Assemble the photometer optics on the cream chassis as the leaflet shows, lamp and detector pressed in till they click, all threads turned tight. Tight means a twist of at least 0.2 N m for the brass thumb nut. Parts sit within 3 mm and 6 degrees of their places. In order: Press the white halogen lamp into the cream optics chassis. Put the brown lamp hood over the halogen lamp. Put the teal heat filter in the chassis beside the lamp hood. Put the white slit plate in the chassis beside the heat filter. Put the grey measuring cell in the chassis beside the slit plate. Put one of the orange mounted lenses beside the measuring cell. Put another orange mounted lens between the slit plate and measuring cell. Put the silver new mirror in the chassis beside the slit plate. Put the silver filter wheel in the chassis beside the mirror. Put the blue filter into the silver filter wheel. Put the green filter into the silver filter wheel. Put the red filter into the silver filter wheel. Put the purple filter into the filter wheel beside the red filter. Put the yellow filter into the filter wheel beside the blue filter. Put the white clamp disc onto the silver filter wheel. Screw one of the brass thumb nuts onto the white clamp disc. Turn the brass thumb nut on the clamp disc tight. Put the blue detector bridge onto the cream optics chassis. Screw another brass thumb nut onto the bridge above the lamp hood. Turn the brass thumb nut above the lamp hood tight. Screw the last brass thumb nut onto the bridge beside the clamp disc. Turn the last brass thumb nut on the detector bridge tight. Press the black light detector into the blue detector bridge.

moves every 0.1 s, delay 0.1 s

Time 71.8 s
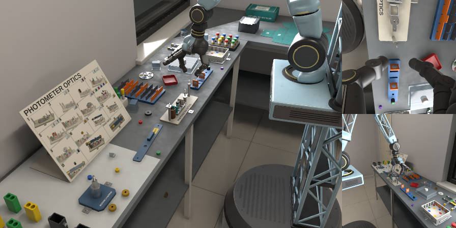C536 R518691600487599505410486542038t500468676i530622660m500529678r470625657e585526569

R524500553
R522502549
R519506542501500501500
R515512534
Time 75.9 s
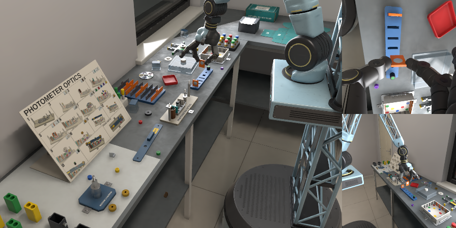C536 R533693636483598508411482542025t500474675i530603673m500522677r470600674e590529585

R482482461499500499500
R478487452
R476493446499500499500i500500499e502495479
R475497443499500499500e498498483
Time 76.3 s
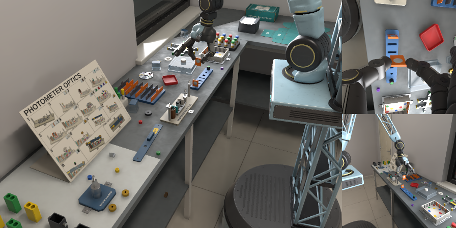C536 R526685620484598507411483542025t500474675i530600675m500522677r470599675e592525572

R474499444499500499500i500500499e494499482
R473499442i500496502
R473500441499499499500
R474500442
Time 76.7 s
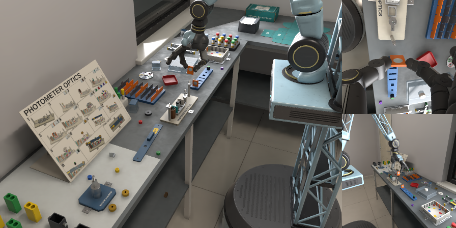C536 R516685596486599507411484542025t500474675i530599674m500522677r470599675e590524564

R476500446499500499500
R479501452499500499500
R482502460
R486507469
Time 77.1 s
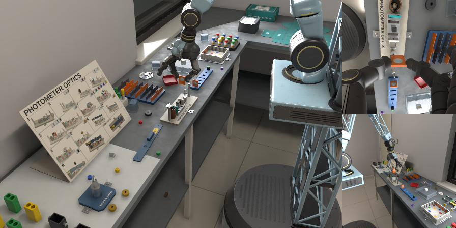C536 R506685573488599506410486542025t500474675i530596676m500522677r470599675e584525556

R490516476
R492526483
R495534489
R497535494
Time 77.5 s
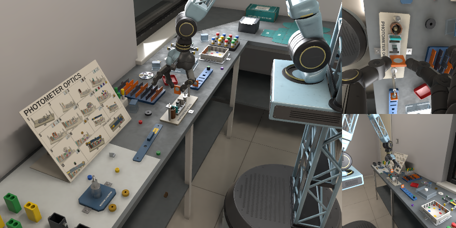C536 R501691562488599506410487542025t500474675i530596676m500522677r470599675e576528552

R499530498
R500523500
R501517500
R501512500
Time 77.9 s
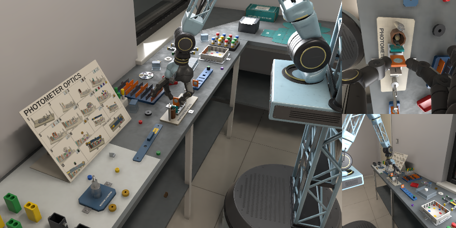C536 R500704561488599506410487542025t500474675i530596676m500522677r470599675e564534552

hold
hold
R500500500
hold
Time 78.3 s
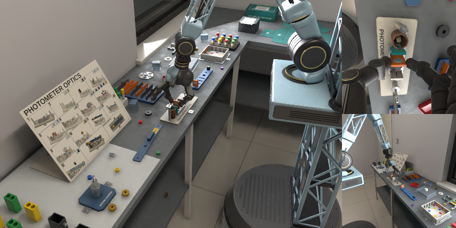C536 R500707561488599506410486542025t500474675i530596676m500522677r470599675e562536552

R500501500
R499502500500501499500
R499504500500502499500
R499505500
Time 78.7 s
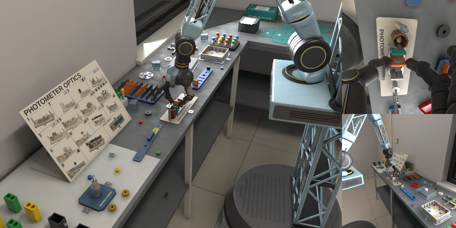C536 R500708561488599506410487542025t500474675i530596676m500522677r470599675e561536551

R500505500
R500504501
R500505500
R500504500
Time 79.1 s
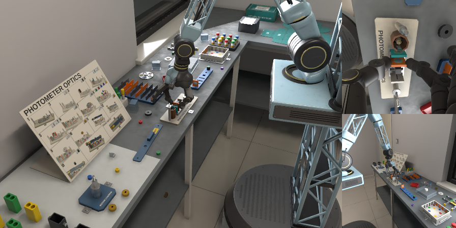C536 R500710561489599506411487543025t500474675i530596676m500522677r470599675e559537551

R500504500
R500504500
R500504500
hold
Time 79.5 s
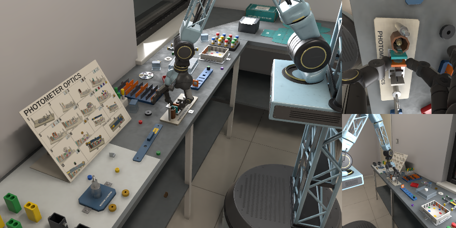C536 R499712561489599506411487543025t500474675i530596676m500522677r470599675e557539551

hold
Rt500510497i500499500m500486496
Rt500504499m500494499
Rt500499500i500501500m500499500
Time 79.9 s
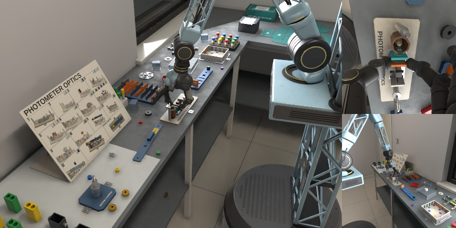C536 R499712561489599506411487543025t500474675i530596676m500522677r470599675e557539551

Ri500501500m500500499
Rt500499500m500501500
Rt500499500m500501500
Rt500498500m500502500
Rt500497500m500503500
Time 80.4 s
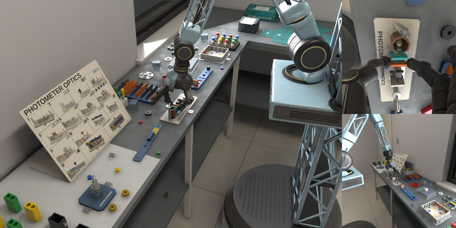C536 R499712561489599506411487543028t500472676i530596676m500524678r470599675e557539551

hold
Ri500513493m500502500r500512493
Ri500517490m500502500r500515491
R500496500i500516490r500514491
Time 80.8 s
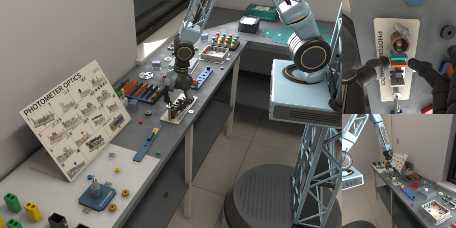C536 R499712561489599506411487543034t500470676i530598675m500527678r470601674e557539551

R500491500t500499500i500514490r500511492
R500484500i500513490m500501500r500509493
R501479501i500510492m500501500r500509493
R502475504i500506495r500506494
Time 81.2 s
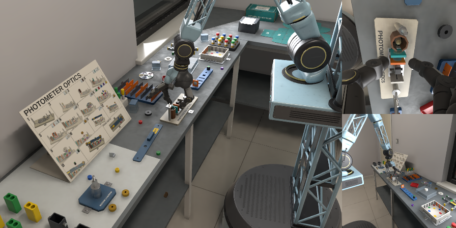C536 R499709561488599506411487543036t500469676i530618662m500529678r470618663e560537551

R504472508r500504496
R507473516r500505496
R510477523r500503497
R515482534499500498500r500504496
